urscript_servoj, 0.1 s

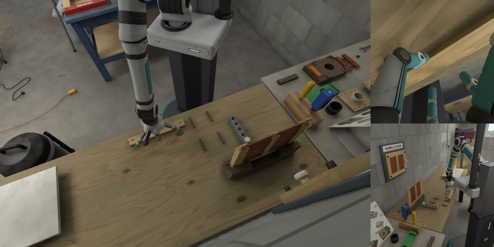R joints -9 50 115 -13 23 156, 470 45 46, -10 -11 -99, -70 -70 15, 80, tips 0 -22 146, 110 -36 130, 36 50 147, -36 49 147, -111 -36 130. Torso joints 812. Base. Camera 805 416 906, -43 -26 -86, -41 91 -7
servoj([-0.1601, 0.8742, 1.9995, -0.2272, 0.3953, 2.7262])
rq_move(126)
set_thumb([0.000, -0.022, 0.146])
set_index([0.110, -0.036, 0.130])
set_middle([0.036, 0.050, 0.147])
set_ring([-0.036, 0.049, 0.147])
set_little([-0.111, -0.036, 0.130])
set_torso([0.812])
set_base([0.000, 0.000, 0.0000])

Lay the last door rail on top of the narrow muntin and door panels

servoj([-0.1611, 0.9129, 1.9794, -0.2383, 0.3759, 2.7387])
set_index([0.111, -0.036, 0.129])
set_middle([0.036, 0.049, 0.147])
set_ring([-0.036, 0.050, 0.147])
